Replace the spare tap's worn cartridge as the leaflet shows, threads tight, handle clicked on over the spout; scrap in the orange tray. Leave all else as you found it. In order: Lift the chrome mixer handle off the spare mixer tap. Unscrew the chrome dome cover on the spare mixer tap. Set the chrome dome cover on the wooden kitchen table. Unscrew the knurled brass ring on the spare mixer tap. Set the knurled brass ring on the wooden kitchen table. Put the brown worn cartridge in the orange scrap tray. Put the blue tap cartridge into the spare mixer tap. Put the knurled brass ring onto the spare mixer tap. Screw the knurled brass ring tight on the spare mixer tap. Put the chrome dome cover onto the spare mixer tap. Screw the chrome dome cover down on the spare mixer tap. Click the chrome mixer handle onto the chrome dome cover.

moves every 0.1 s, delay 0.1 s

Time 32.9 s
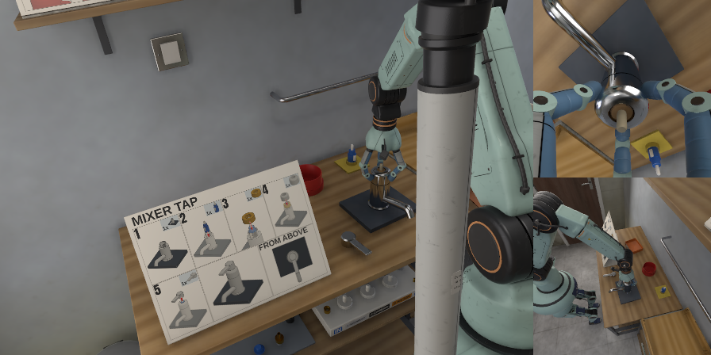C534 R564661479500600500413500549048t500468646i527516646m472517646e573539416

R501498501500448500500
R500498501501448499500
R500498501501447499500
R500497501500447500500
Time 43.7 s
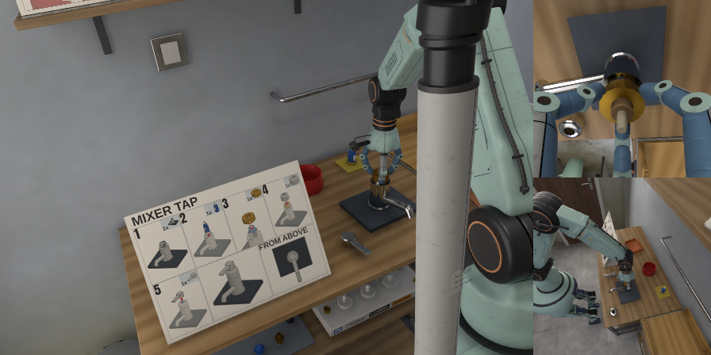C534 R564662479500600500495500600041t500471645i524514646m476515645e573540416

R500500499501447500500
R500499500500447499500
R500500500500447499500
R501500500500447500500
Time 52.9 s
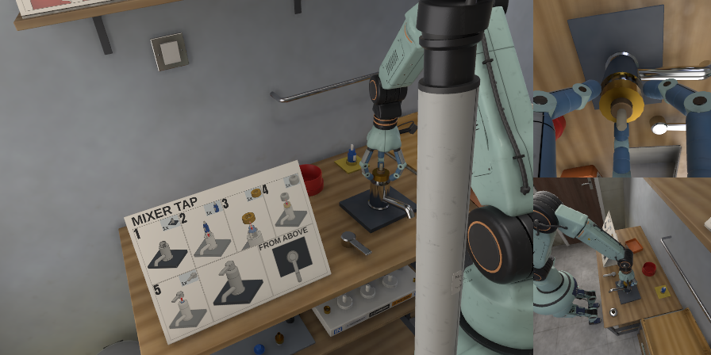C534 R564661479500600500463500407054t500465646i530518647m470517647e574539416

R500500500500552500500
R500500500500553500500
R500500500500552500500
R500500500500553501500
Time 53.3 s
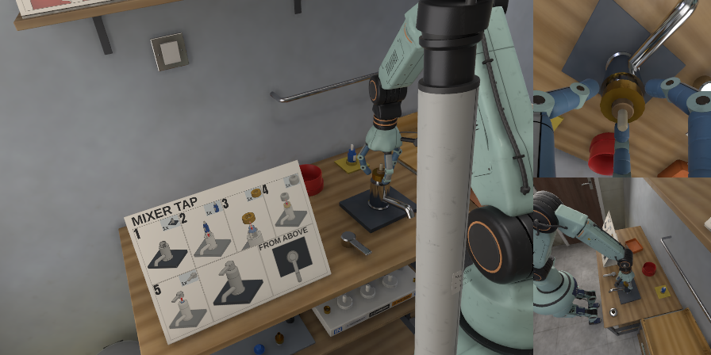C534 R564661479500600500408500461055t500464646i531518646m469518647e573539416

R500500500500554501500
R500500500500553500500
R499500500499553500500
R499500500499554501500
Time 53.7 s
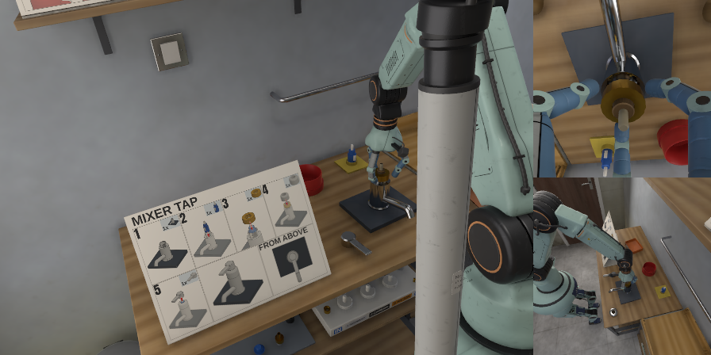C534 R564661479500600500409500541055t500464646i531518646m469518647e573539416

R500500500500552500500
R501500500500553500500
R500500500500552500500
R500500500500553500500
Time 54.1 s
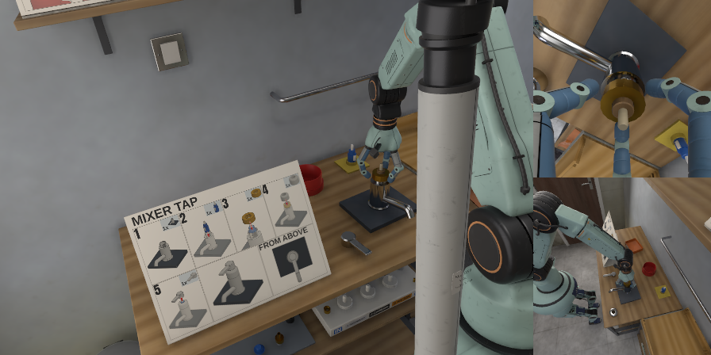C534 R564661479500600500465500594055t500464646i531518646m469518647e573539416

R500500500500553501500
R500500500500553501500
R500500500500554500500
R500500500500554500500
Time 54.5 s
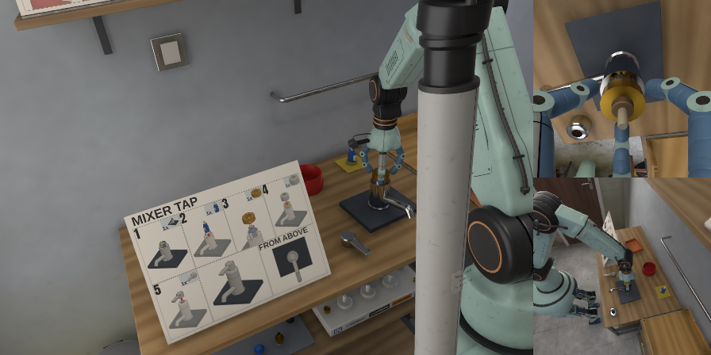C534 R564661479500600500544500590055t500464646i531518646m469518647e573539416

R500500500500552500500t500505500i495497500m505497500
R500500500500553500500i492495500
R500500500500549500500t500505500i496497500
R500500500500532500500t500505500i496497500m505497500
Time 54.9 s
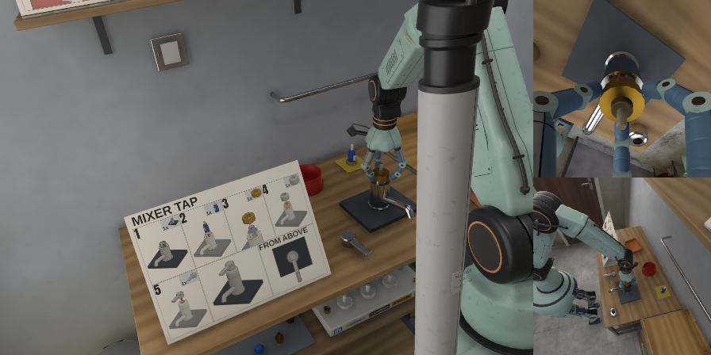C534 R564661479500600500594500533045t500469647i526515647m473515647e573539416

R500500500500513500500t500502500i500501500m504498500
R500500500500504500500t500507498i490495497m509495497
R500500500500502500500t500514494i480490491m518490491
Rt500520491i473485486m524486486
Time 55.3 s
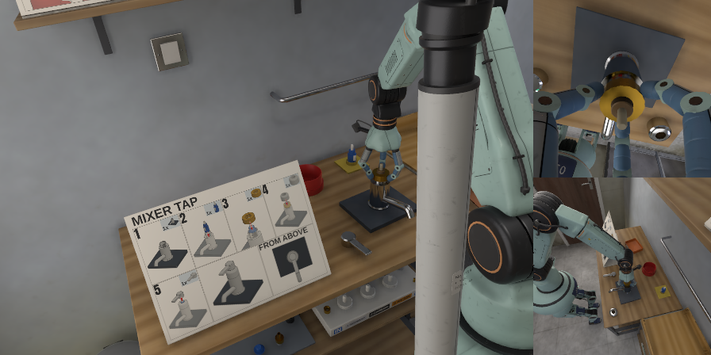C534 R564661479500600500598500520042t500471646i525514647m476514647e573539416

Rt500519492i475486487m523486488
hold
hold
R500499500500477500500
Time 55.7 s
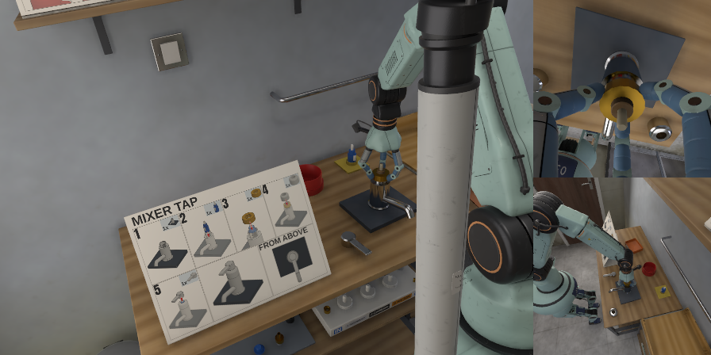C534 R564661479500600500598500520040t500471646i525514646m476514646e573539416

R500499500500455500500
R500499500500448500500
R500499500500446500500
R500499500500445500500
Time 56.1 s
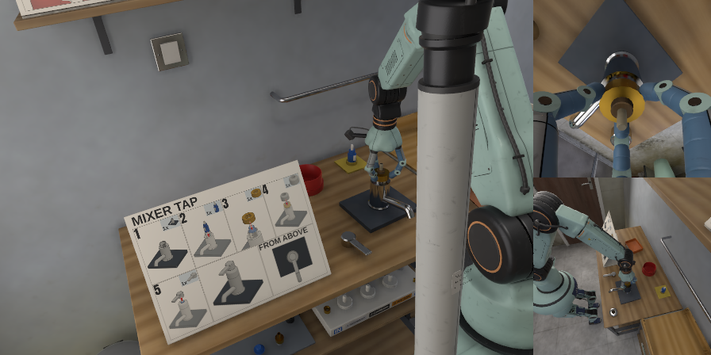C534 R564661479500600500559500581040t500471646i524515646m476513646e573539416

R500499500500446500500
R500499500500446500500i477484487m523488488
R500499500500446500500
R500499499500446500500
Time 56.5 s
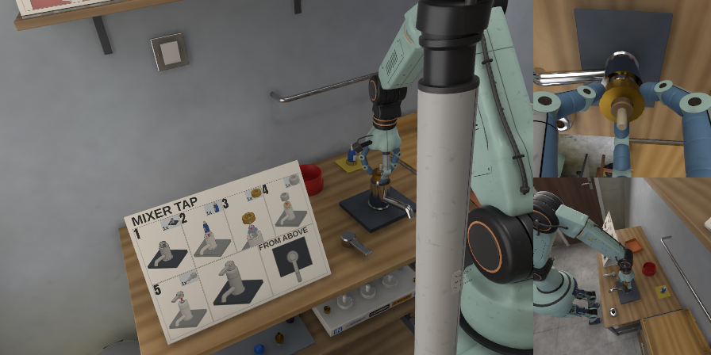C534 R564661479500600500480500598040t500471646i525514646m476514646e573539416

R500499499500447500500
R500499499500446499500
R500499499500446499500
R500499499500447500500
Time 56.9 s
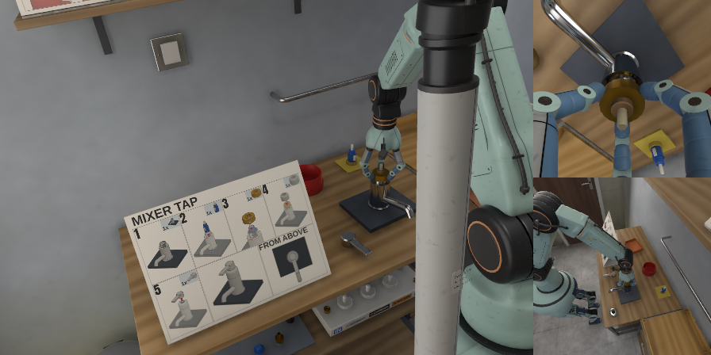C534 R564661479500600500415500553040t500472646i525514646m476514646e573539416

R501499499500446500500
R501499499500445500500
R501499499500447500500
R501499499500447500500
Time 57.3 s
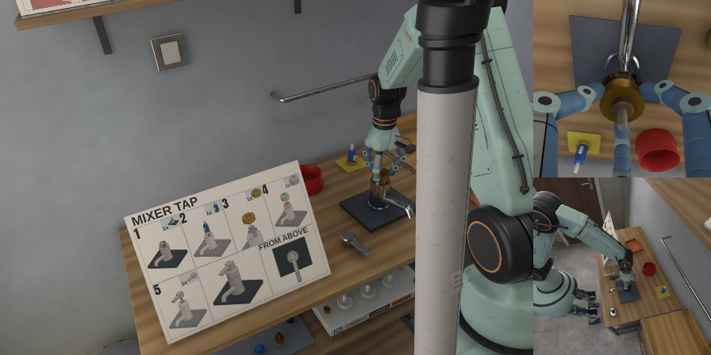C534 R564661479500600500403500475040t500472646i524515646m476514646e573539416

R501499499501445500500
R501499500501445500500
R501499500500447499500
R501499500500447499500i478483488
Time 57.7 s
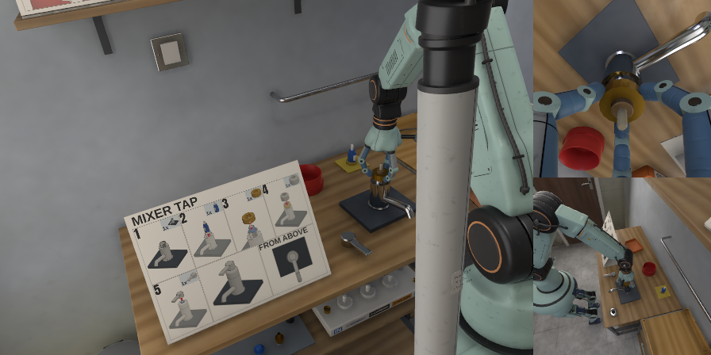C534 R564661479500600500453500412040t500472646i524515646m476514646e573539416

R501499500500450500500
R501499500500469500500
R501499500501490500500
hold
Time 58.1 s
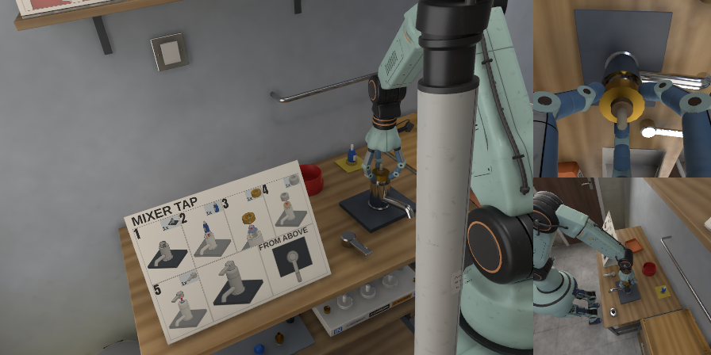C534 R564661479500600500499500400040t500471646i524514646m476514646e573539416

R501499500500500500500
hold
Rt500514495i483487492m518491492
R501499500500502500500t500505499i494495498m506497498
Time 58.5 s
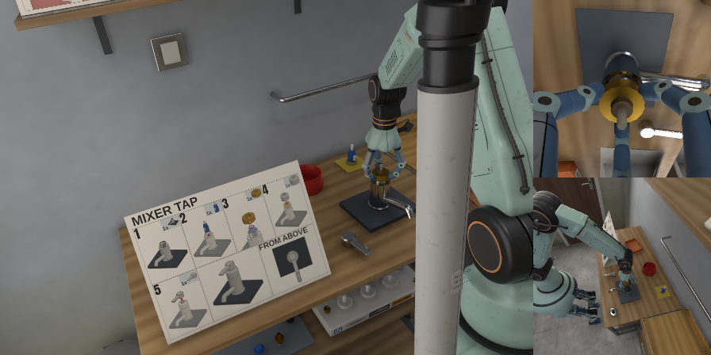C534 R564661479500600500500500400041t500471646i525514646m476514646e573539416

Rt500499500i501500500m499500500
R501499500500503500500t500497500i503502500m497501500
R501500500500507500500t500495500i504503500m496502500
R500500500500524500500i503502500
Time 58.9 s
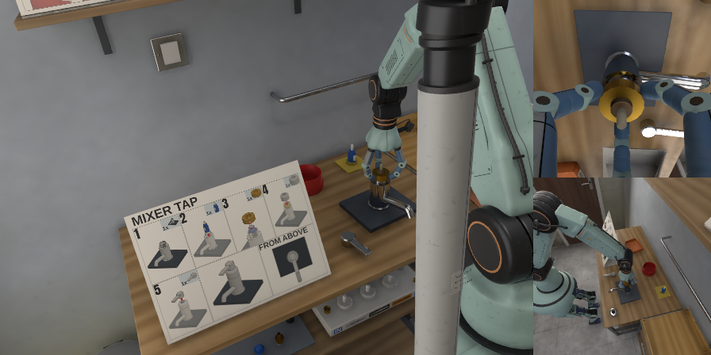C534 R564661479500600500494500400047t500468646i527516646m473515647e573539416

R500500500500542500500t500498500
R500500500500552500500i502501500m498501500
R500500500500553500500m498501500
R500500500500554500500t500499500
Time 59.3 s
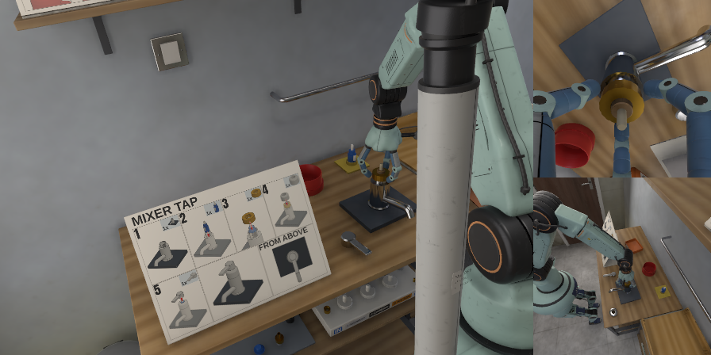C534 R564661479500600500430500428053t500466646i530517646m470517647e573539416

R500500500500553501500m499501500
R500500500500553501500
R500500500500553500500
R500500500500553500500
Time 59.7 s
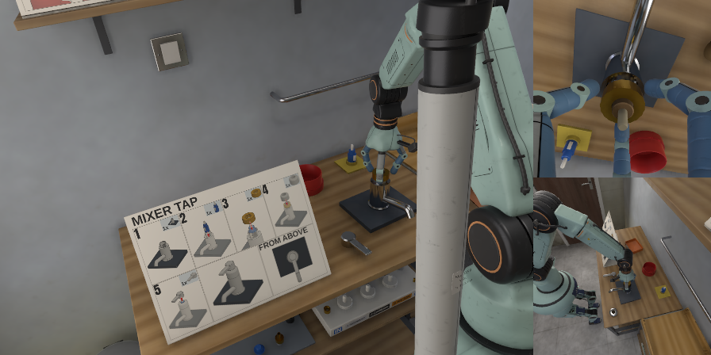C534 R564661479500600500400500501054t500465646i530517646m469517647e573539416

R500500501500553500500
R500500501499554501500
R500500500500554501500
R500500500500553500500
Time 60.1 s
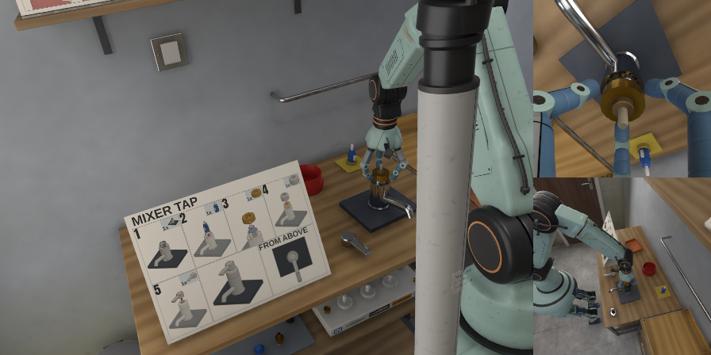C534 R564661479500600500432500573054t500465646i530517646m469518647e574539416

R500500500500553500500
R500500500500553500500
R500500500500553501500
R500500500500553501500
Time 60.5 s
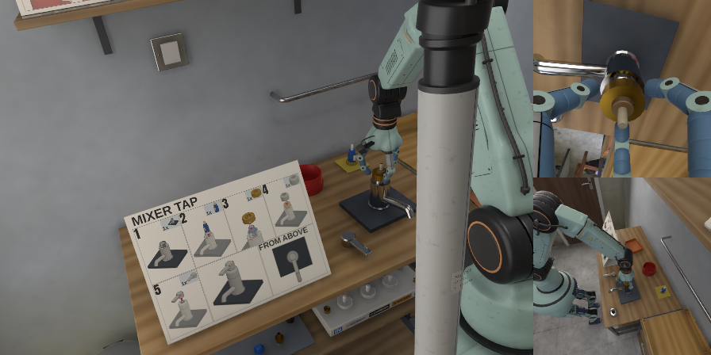C534 R564661479500600500505500600054t500465646i530517646m469518647e573539416

R500500500500553500500
R500500500500553500500
R500500500500553501500t500505500i496498500m504498500
R500500499500554501500
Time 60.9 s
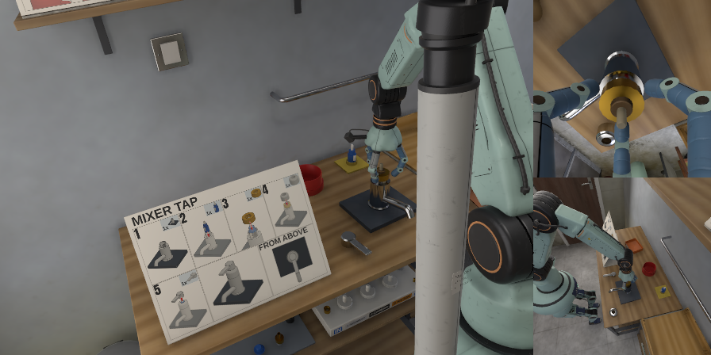C534 R564661479500600500575500566053t500466646i530517646m470517647e574539416

R500500500500550500500i496498500m504498500
R500500500500532500500t500505500i496498500m504498500
R500500500500512500500t500499500i496498500m504498500
R500500500500504500500t500501500i499499500m501500500
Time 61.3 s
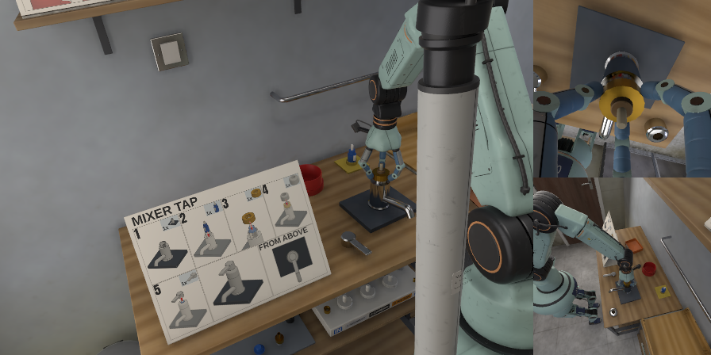C534 R564661479500600500598500522044t500469647i526515647m474515647e573539416

Rt500508497i490495496m509494496
R500500500500501500500t500516494i482490491m518489491
Rt500521491i475486487m524486487
Rt500519492i476487488m523486488
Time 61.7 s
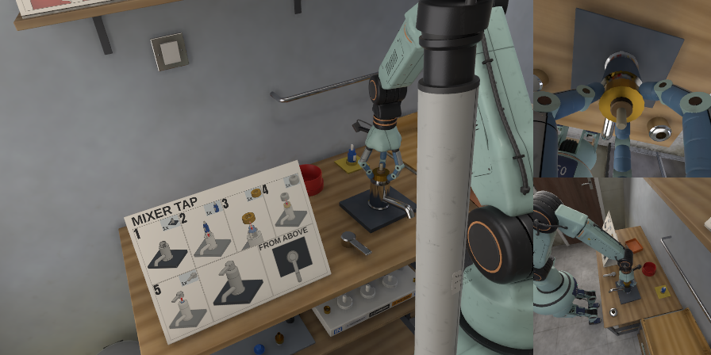C534 R564661479500600500598500520041t500471646i525514646m476515646e573539416

Ri477487489
R500499500500496500500
R500499500500477500500
R500499500500457500500
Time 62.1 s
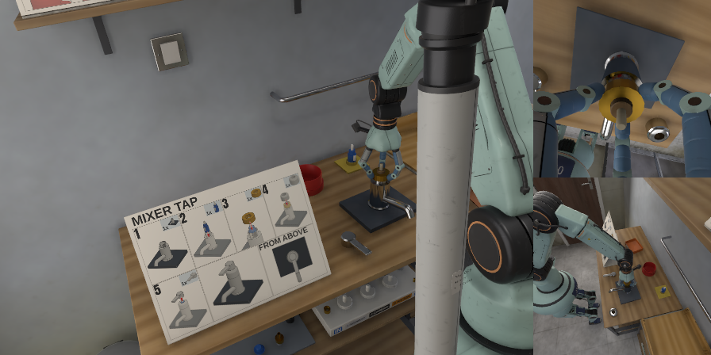C534 R564661479500600500594500534040t500471646i524514646m476514646e573539416

R500499499500448500500
R500498499500446500500
R500498499500445500500
R500498499500446499500
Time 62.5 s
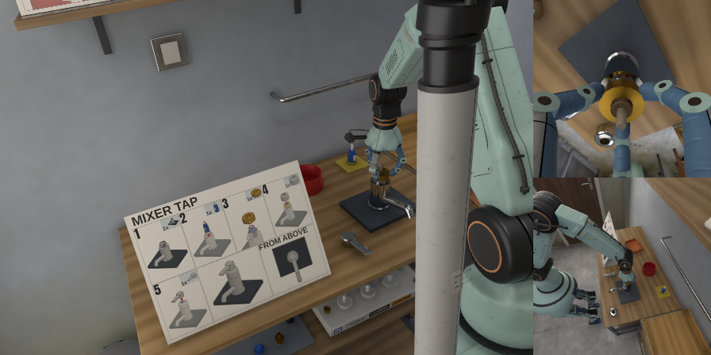C534 R564661479500600500541500591040t500471646i524514646m476515646e574539416

R501498499500446499500
R501498499500447500500
R501498500500446500500
R501498500500445500500
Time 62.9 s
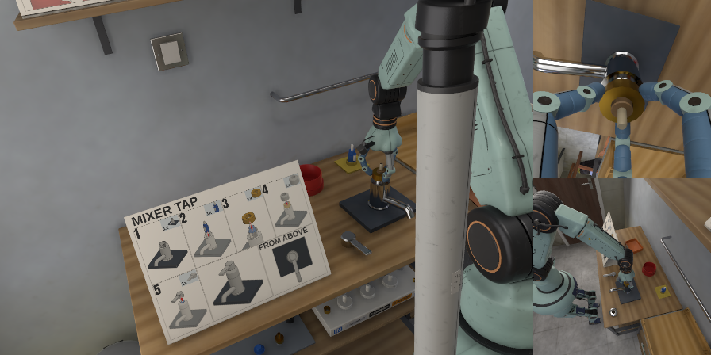C534 R564661479500600500461500592040t500471646i524514646m476515646e573539416

R501498499500447500500
R501498499500447499500
R501497500501446499500
R501497500500445500500
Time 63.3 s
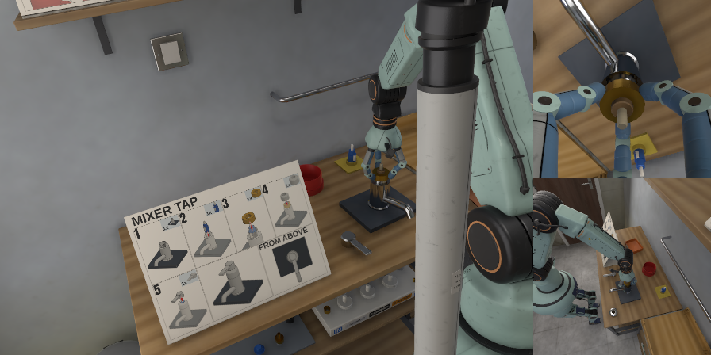C534 R564661479500600500406500535040t500472646i524515646m476515646e573539416

R501497500500446500500
R501497500500446500500
R501497500501446500500
R501497500501446500500
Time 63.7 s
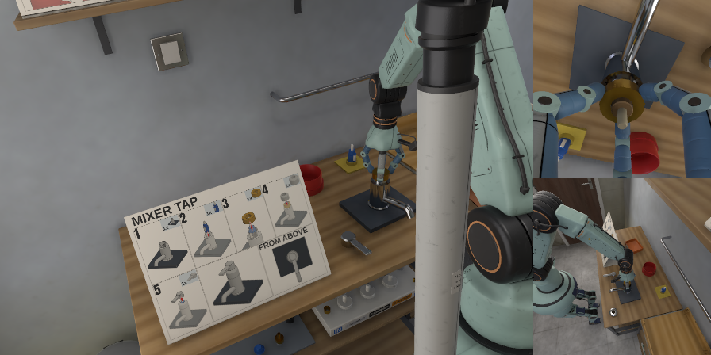C534 R564661479499600500410499456040t500472646i524515646m475515646e574539416

R500497500501445499500
R500497500501446499500
R500497500500447500500
R500497500500450500500t500518493m524487488
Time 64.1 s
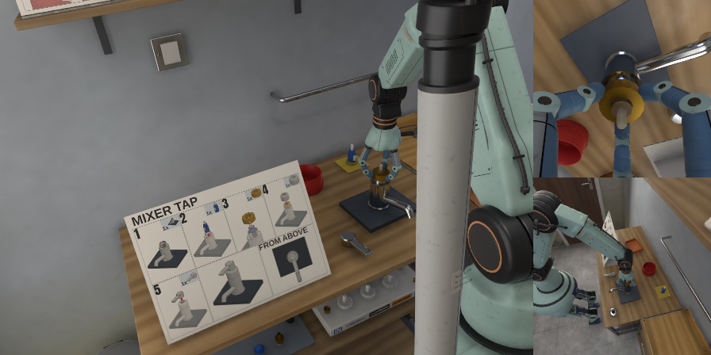C534 R564660479500600500472500404040t500472646i524514646m475515646e574539416

R500498500500469500500
hold
hold
R501500500501500500500
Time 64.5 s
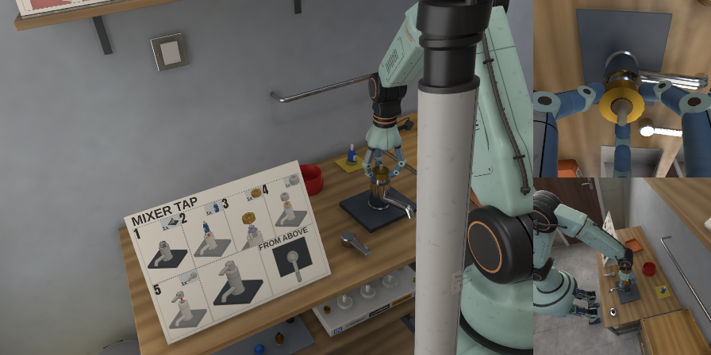C534 R564660479500600500499500400040t500472646i524514646m476515646e574539415

hold
R500499500500500500500
hold
hold
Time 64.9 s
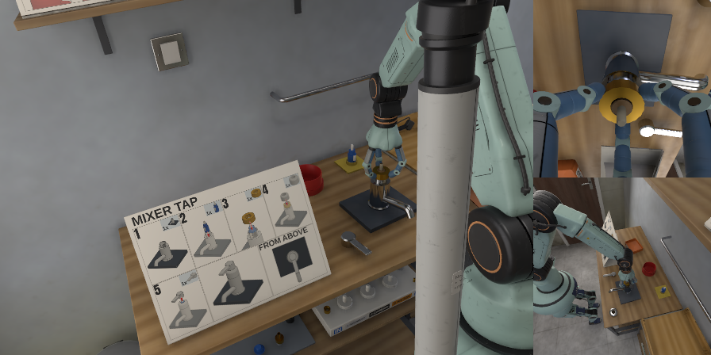C534 R564660479500600500500500400040t500472646i524514646m476515646e574539415

hold
hold
R500501500
hold
